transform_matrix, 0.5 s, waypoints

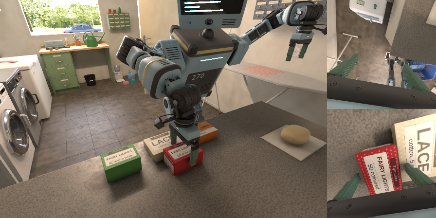R 540 -447 956, -1 -1 -100, -100 -1 1, 110. L 421 344 1169, 0 0 -100, 0 -100 0, 110. Camera 915 -711 1376, -78 40 -48, 47 88 -2
right matrix: 0.008 -1.000 -0.007 0.540 -1.000 -0.008 -0.009 -0.447 0.009 0.007 -1.000 0.956; gripper: 0.110
left matrix: 1.000 0.000 0.001 0.421 0.000 -1.000 0.000 0.344 0.001 0.000 -1.000 1.169; gripper: 0.110

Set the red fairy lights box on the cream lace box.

right matrix: 0.008 -1.000 -0.005 0.539 -1.000 -0.008 -0.009 -0.446 0.009 0.005 -1.000 0.954; gripper: 0.077
